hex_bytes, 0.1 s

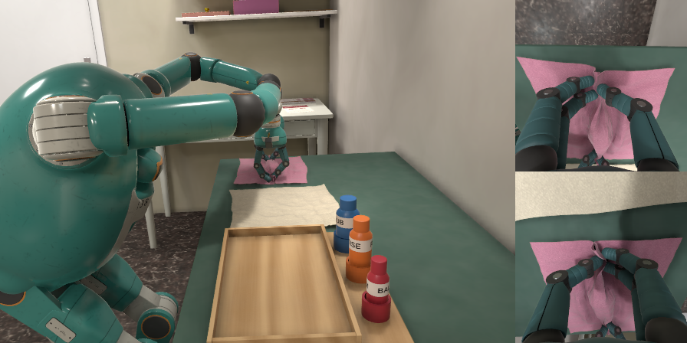R 23 399 1152, 0 100 -1, -100 0 3, 0, tips 0 -6 143, 12 9 145, -12 8 145. L 28 400 1347, 0 100 -1, 100 0 -3, 0, tips 0 2 143, 12 -18 145, -12 -11 146. Base. Camera 1196, -1 32 95, 100 4 0

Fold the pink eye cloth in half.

7FF7F97BC800800800FFF8008008008008008008008008008028017C1800800800FFF800800800800800800800800800800800800
